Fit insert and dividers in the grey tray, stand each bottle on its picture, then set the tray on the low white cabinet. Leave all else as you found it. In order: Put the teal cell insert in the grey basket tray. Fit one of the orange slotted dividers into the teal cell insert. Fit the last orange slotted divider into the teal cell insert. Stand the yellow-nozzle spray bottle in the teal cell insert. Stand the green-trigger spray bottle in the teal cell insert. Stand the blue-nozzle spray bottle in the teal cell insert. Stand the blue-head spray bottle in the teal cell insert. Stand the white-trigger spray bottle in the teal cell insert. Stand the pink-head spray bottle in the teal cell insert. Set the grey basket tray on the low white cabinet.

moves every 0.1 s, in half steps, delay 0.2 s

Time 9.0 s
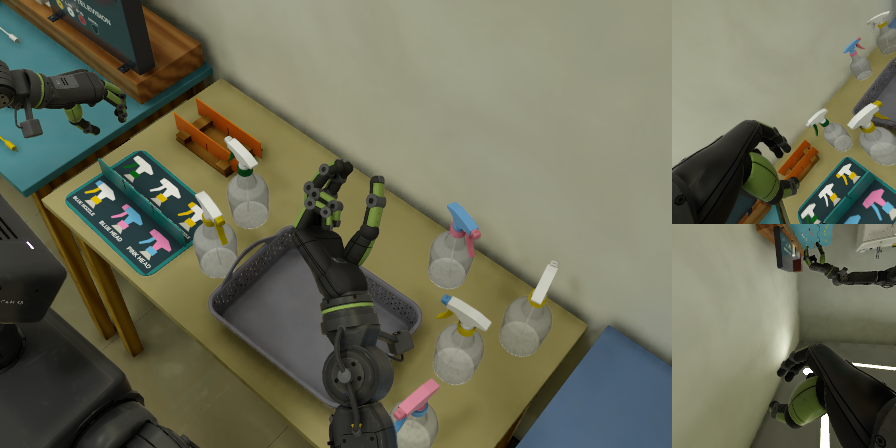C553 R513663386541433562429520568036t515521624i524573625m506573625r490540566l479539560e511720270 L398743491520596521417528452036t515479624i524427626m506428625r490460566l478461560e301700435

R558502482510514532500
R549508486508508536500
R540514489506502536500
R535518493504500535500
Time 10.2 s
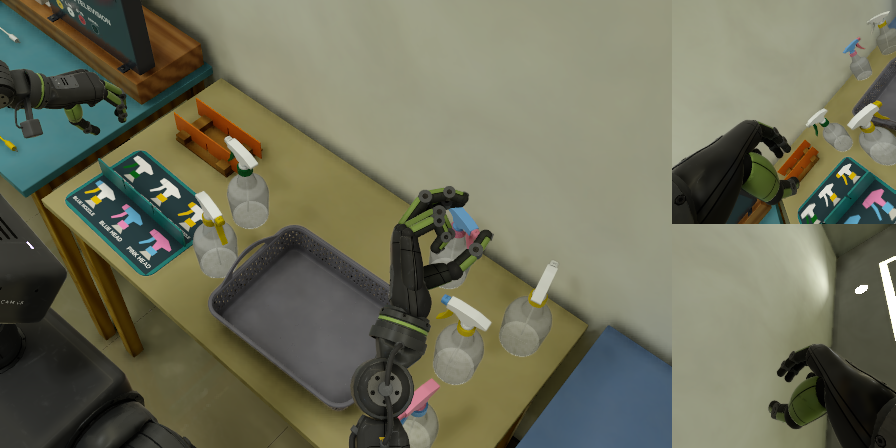C553 R543676380586481548448462577036t515521624i524573626m506573625r490540566l479539560e510724269 L398743491520596521417528452036t515479624i524427626m506428625r490460566l478461560e301700435

R518540502498498537500
R516542501498500537500
R513542501498500537500
R511544502498500537500
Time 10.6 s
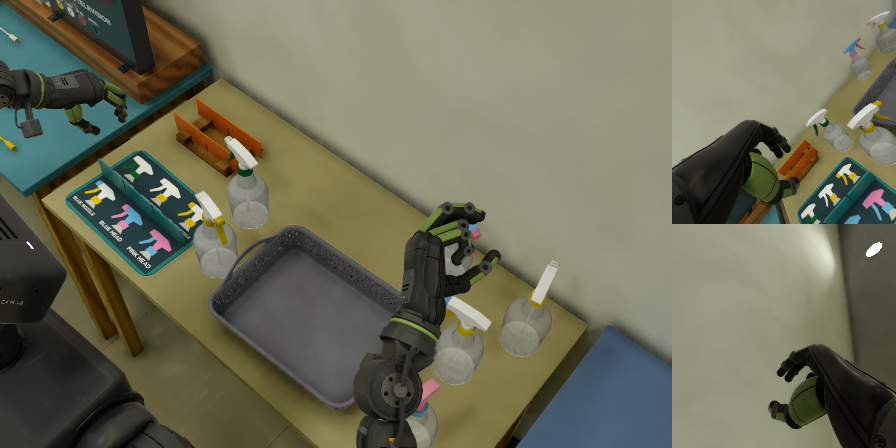C553 R548686381587507549461449577036t515521624i524573626m506573625r490540566l479539560e510724269 L398743491520596521417528452036t515479624i524427626m506428625r490460566l478461560e301700435

R507544500498500537500
R506546499496500537500
R504548498496500537500
R501548498497500536500
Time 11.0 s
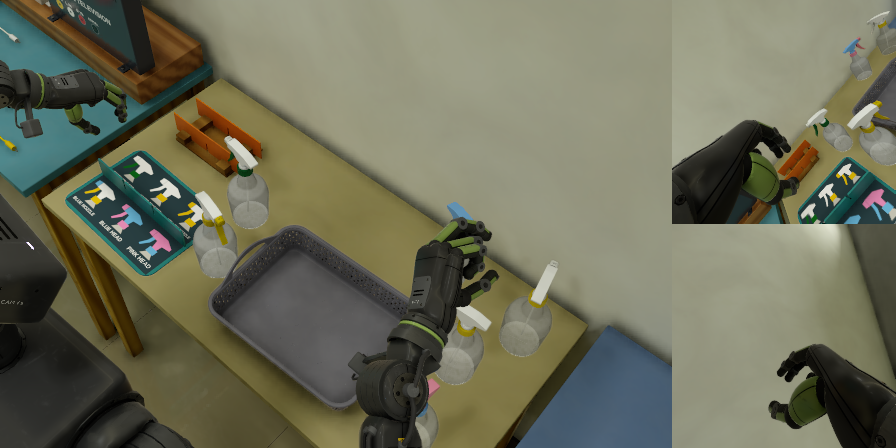C553 R550697381581532549476442578036t515521624i524573626m506573625r490540566l479539560e510724269 L398743491520596521417528452036t515479624i524427626m506428625r490460566l478461560e301700435

R498546499495500535500
R498530499495500523500
hold
hold
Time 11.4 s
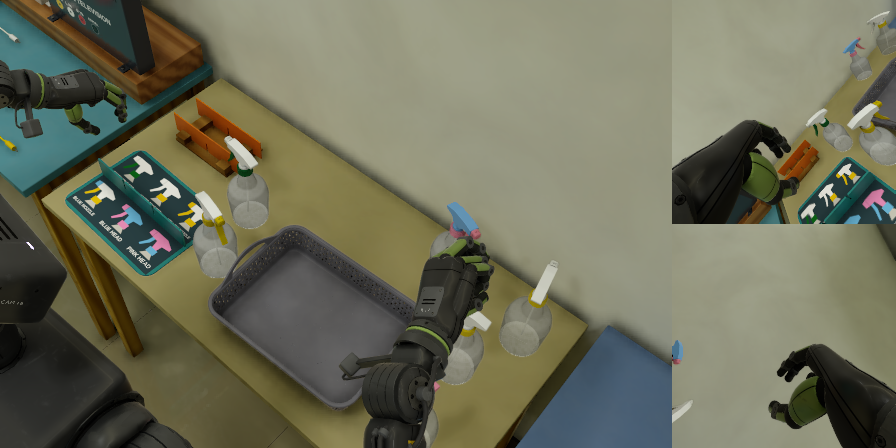C553 R550709381570554547492440580036t515521624i524573626m506573625r490540566l479539560e509725269 L398743491520596521417528452036t515479624i524427626m506428625r490460566l478461560e301700435

hold
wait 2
R499496497 L499496497
hold
R499496497
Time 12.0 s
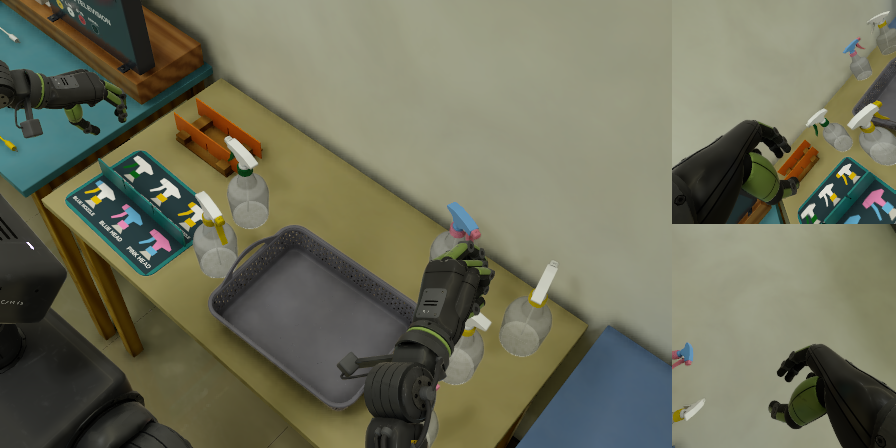C553 R550709381570555547493441580036t515521624i524573626m506573625r490540566l479539560e509724269 L398743490520596521417528452036t515479624i524427626m506428625r490460566l478461560e301700435

L498498499
hold
R498500499501500503500
R497518498498500515500
R495540497495502527500
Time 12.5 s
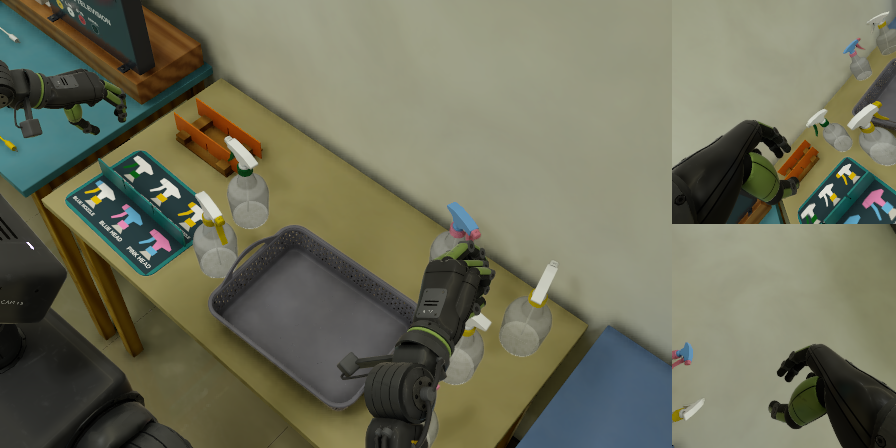C553 R550709381569555547493441580036t515521624i524573626m506573625r490540566l479539560e509725269 L398743490520596521417528452036t515479624i524427626m506428625r490460566l478461560e301700435

R492550495493502533500
R488552493491502537500
R486552492491502537500
R485552490489502536500
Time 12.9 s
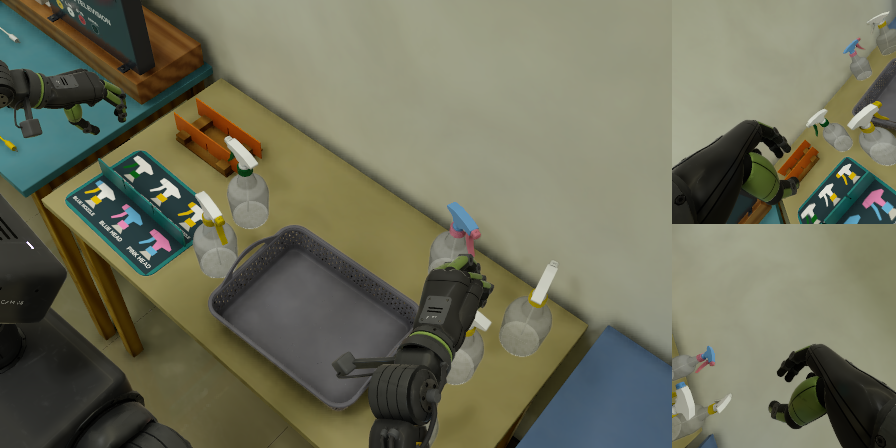C553 R547720379554572543508445583036t515521624i524573626m506573625r490540566l479539560e509725269 L398743490520596521417528452036t515479624i524427626m506428625r490460566l478461560e301700435

R484554488488502535500
R483552485486502534500
R484552480484504533500
R488550478482506529500
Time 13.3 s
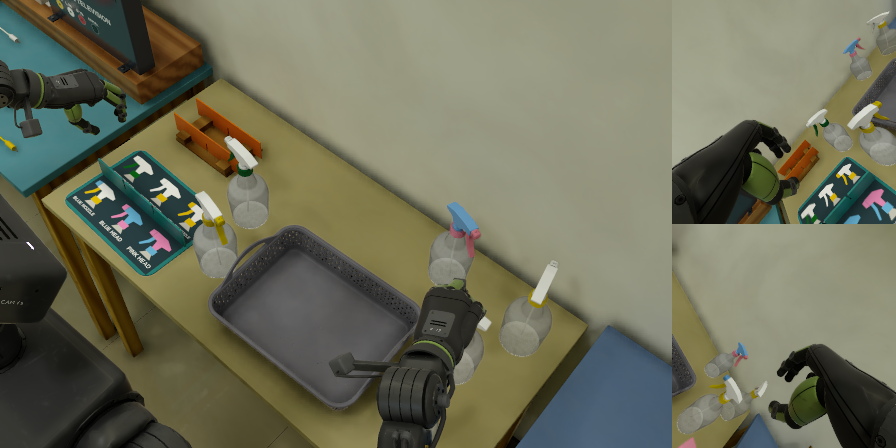C553 R543733377533588534523457587036t515521624i524573625m506573625r490540566l479539560e509726269 L398743490520596521417528452036t515479624i524427626m506428625r490460566l478461560e301700435

R490540482485504521500
R492526486489502514500
R496512491
R499502497499500502500
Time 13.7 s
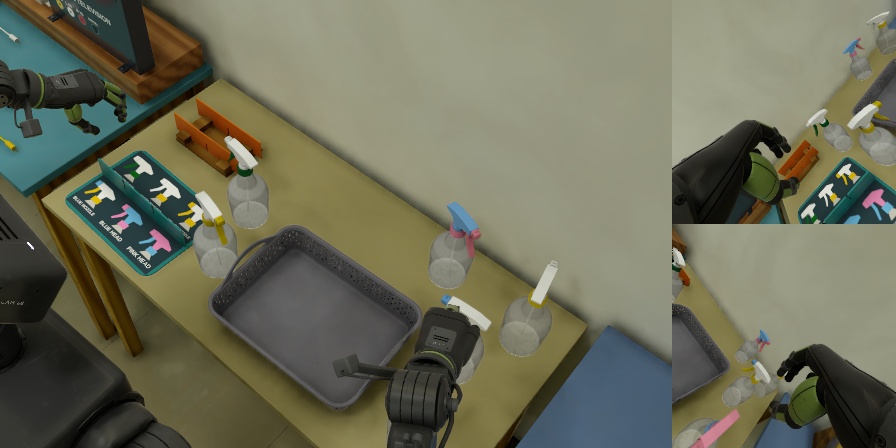C553 R540742372519595523532472590036t515521624i524573626m506573625r490540566l479539560e509725268 L398743490520596521417528452036t515479624i524427626m506428625r490460566l478461560e301700435

hold
hold
hold
B508502492
B521505478
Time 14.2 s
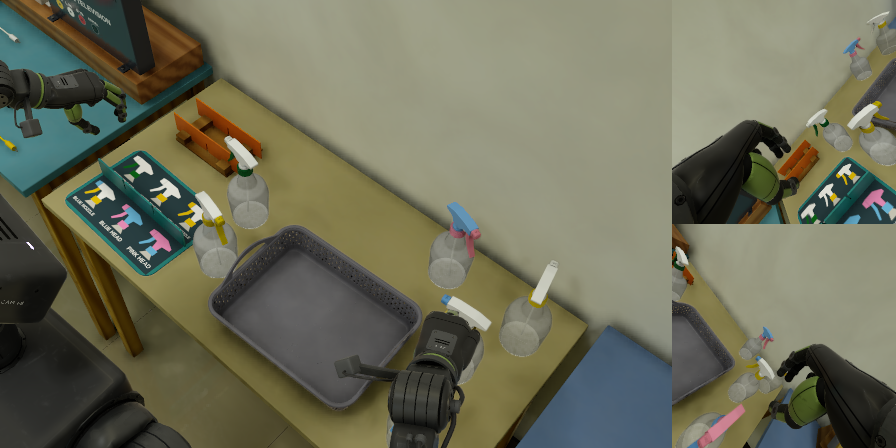C553 R540743372518596523532472591036t515521624i524573625m506573625r490540566l479539560e509726268 L398743490520596521417528452036t515479624i524427626m506428625r490460566l478461560e301700435

B533508465
B537509461
B532508467
B519505480
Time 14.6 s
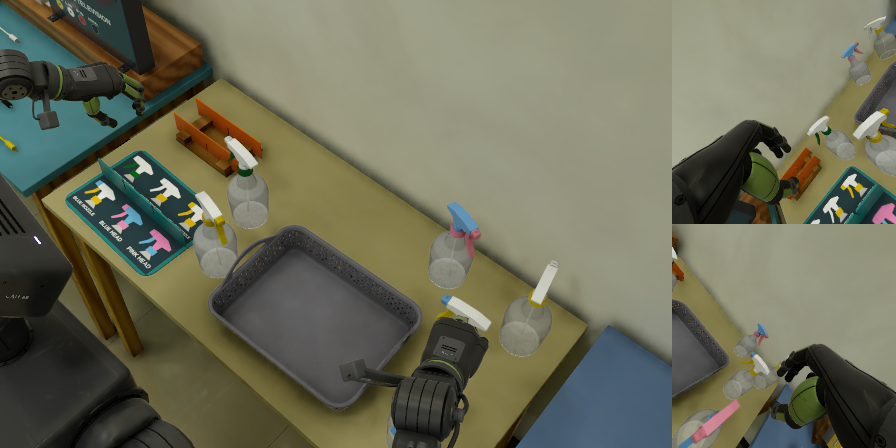C553 R546742370520596522539472588036t515521624i524573626m506573625r490540566l479539560e507725270 L413742498521596520414528458036t515479624i524427626m506428625r490460566l478461560e316701455

hold
hold
hold
hold
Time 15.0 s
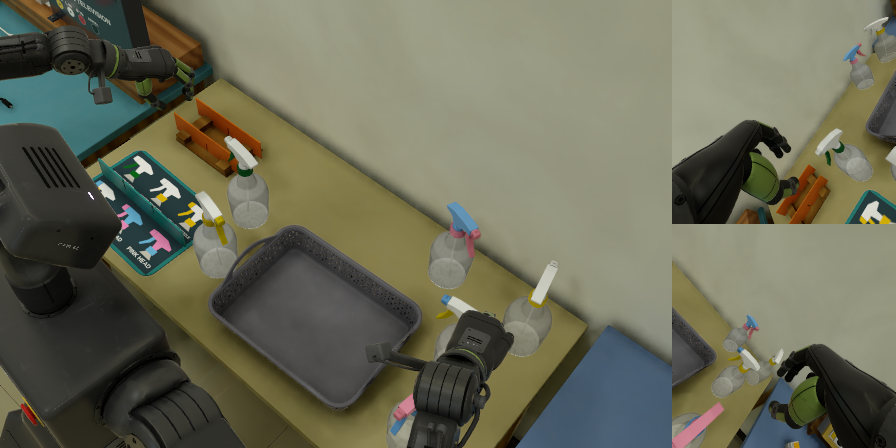C553 R552743371520596520543473586036t515521624i524573626m506573625r490540566l479539560e506728271 L425744506522596518411527462036t515479624i524427626m506428625r490460566l478461560e321698461

hold
hold
hold
hold
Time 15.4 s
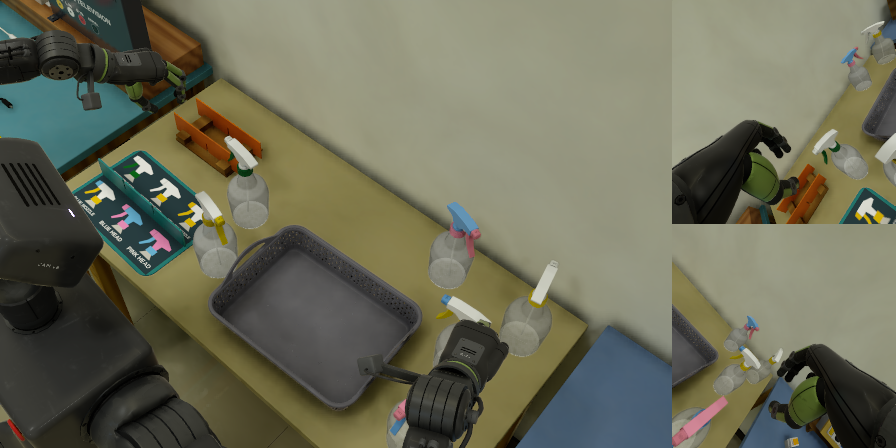C553 R551742369521596521543472586036t515521624i524573626m506573625r490540566l479539560e507725271 L424743504522596518412528462036t515479624i524427626m506428625r490460566l478461560e321700462

hold
L486524496501496503500t500499500i500501500m500501500
L475554499500490507500t500491499i500505499m500504499r500500499l501500499
L467576500500486507500t500499500i500501500m500501500r500500501l501500500
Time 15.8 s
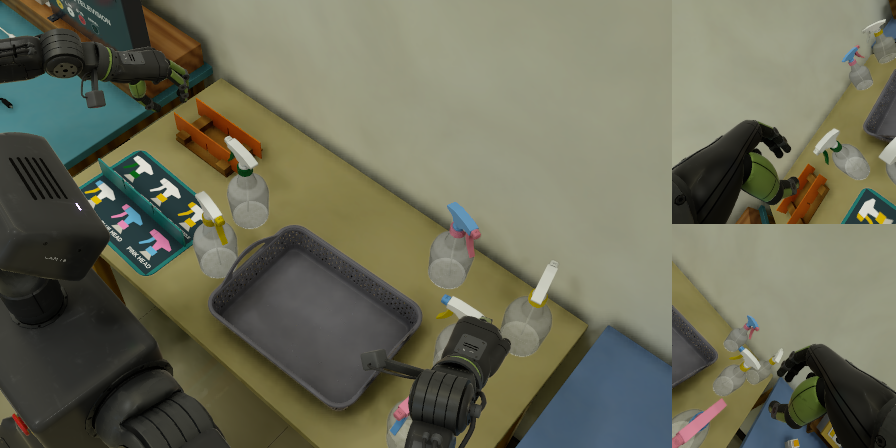C553 R551742370521596521543472586036t515521624i524573626m506573625r490540566l479539560e507726271 L424743505522596519412528462036t515479624i524427626m506428625r490460566l478461560e321699462

L462588500499482509500t501488498i499506499m500506499r500500499l500499499
L459594498498482511500t500502500i500500501m500500501r500500501l500500501
L459592498501482510500
L459592498501482510500i501498500
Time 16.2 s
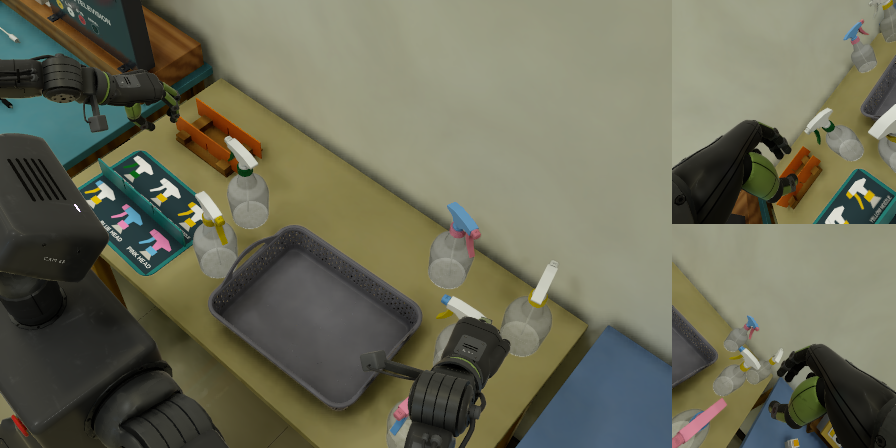C553 R551742370521596521543472586036t515521624i524573626m506573625r490540566l479539560e507725271 L416762505513597520415521452024t516471624i523432625m506432625r490460565l479461559e321699461

L460594501501482510500m500499500
L458594502500482512500
L460592501500482512500
L462590500501482510500
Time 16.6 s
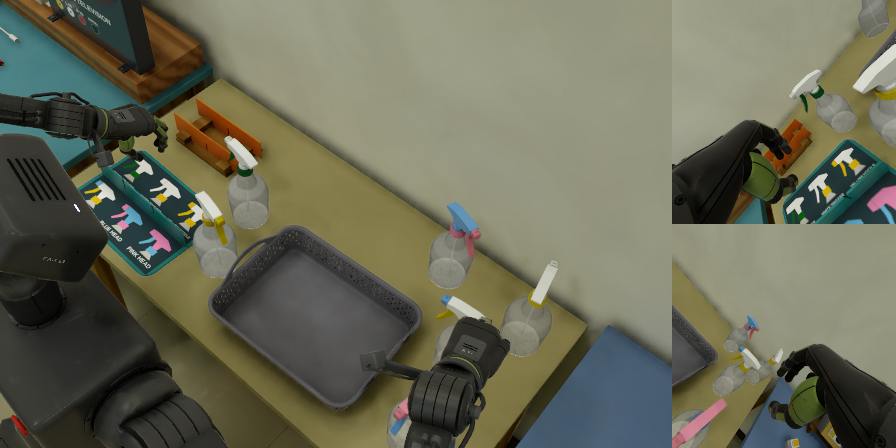C553 R551742370521596521543472586036t515521624i524573626m506573625r490540566l479539560e507725271 L407783505503598521421515440030t515476624i524431625m506430626r490460566l479461560e321706463

L464584501501484510500
L472564499500488507500
L479542499501492506500
L488520500
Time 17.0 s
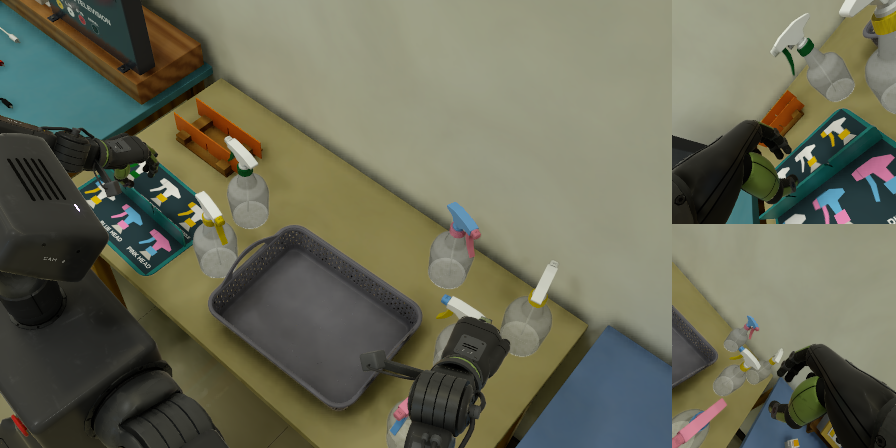C553 R551742370521596521543472586036t515521624i524573626m506573625r490540566l479539560e507725271 L398802505493598520429509431030t515476624i524430625m506430626r490460566l479461560e324714466

L497506498
hold
hold
L500520504500498500500
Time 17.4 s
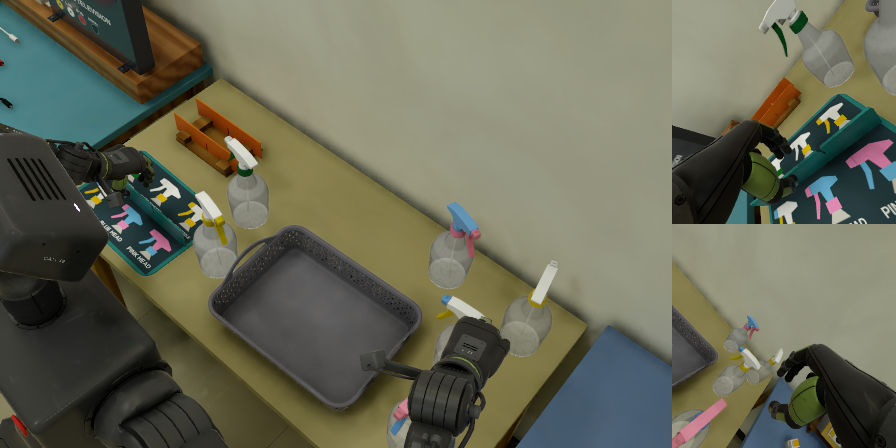C553 R551742370521596521543472586036t515521624i524573626m506573625r490540566l479539560e507725271 L396807505491597521430508429030t515476624i524430625m506430626r490460566l479461560e324715467

L500544507500496500500
L500550504
L499544502
L498532499
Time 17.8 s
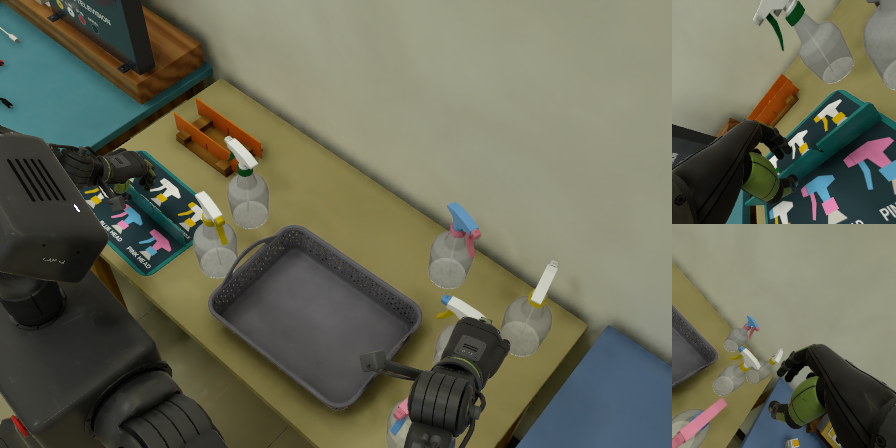C553 R551742370521596521543472586036t515521624i524573626m506573625r490540566l479539560e507726271 L396813506490597520431508428030t515476624i524430625m506430626r490460566l479461560e326721469

L498518499
hold
L501500498
Lt500496500i500504500m500506499
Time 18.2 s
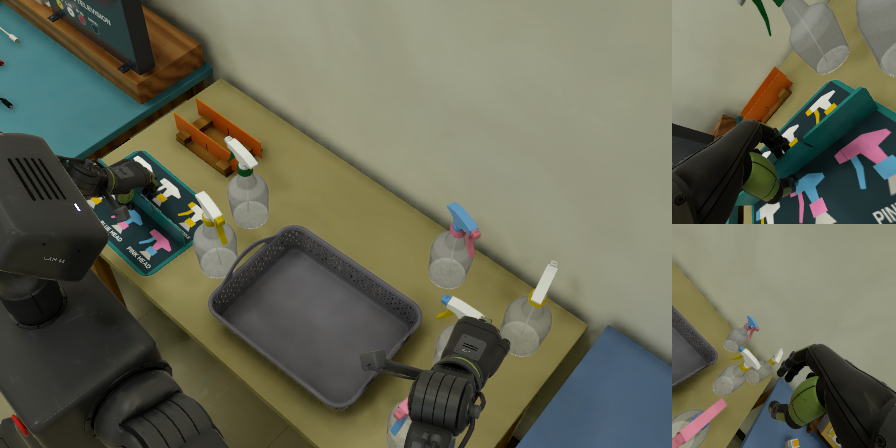C553 R551742370521596521543472586036t515521624i524573626m506573625r490540566l479539560e507725271 L396819507490597521432508428030t515476624i524430625m506430626r490460566l479461560e328724469

hold
Li500504500m500505500
Lt500497500i500504500m500504500
Lt500497500i500504500m500504500
